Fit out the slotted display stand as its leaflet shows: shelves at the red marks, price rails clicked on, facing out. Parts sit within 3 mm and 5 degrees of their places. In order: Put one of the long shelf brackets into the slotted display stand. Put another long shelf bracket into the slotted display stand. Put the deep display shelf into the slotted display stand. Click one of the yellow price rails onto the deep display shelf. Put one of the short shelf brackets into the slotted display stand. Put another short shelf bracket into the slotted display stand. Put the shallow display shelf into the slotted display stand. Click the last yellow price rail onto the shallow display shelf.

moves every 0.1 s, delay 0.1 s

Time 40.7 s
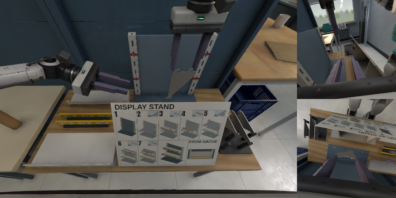C551 R530565339501600500400501496069e586497290 L482583332596526495494503400034e380540275 E500551

R483480499501505501500 L535501510500501482500
R486484499501505501500 L535500510500501482500e531532518
R489488499500504500500 L534500510500501483500
R494493500 L529500509500501486500
L523500506500500489500
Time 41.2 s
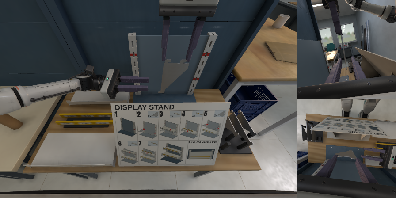C551 R521556339500600500400500506069e578494290 L501584338599493492493506400034e396559286 E500551

L513499503500499493500
L504500501
hold
hold
L508500498
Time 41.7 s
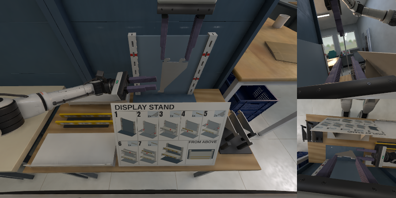C551 R521555339500600500400500506069e578493290 L507584340598482492494507400034e403565288 E500551

L517500497499500500500
L523500496
L524499497
L523500498
L519500499
